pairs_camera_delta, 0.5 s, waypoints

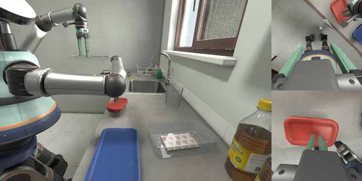R -120 56 773, -5 95 30, -23 28 -93, 11. L -306 -213 748, -3 95 33, 71 25 -66, 80. Camera 404, 3 -94 -33

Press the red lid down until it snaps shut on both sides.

R: position x=+3 y=+20 z=+24 rotation rx=+0.2 ry=+0.1 rz=-0.2 grip=-11 | L: position x=+0 y=+0 z=+0
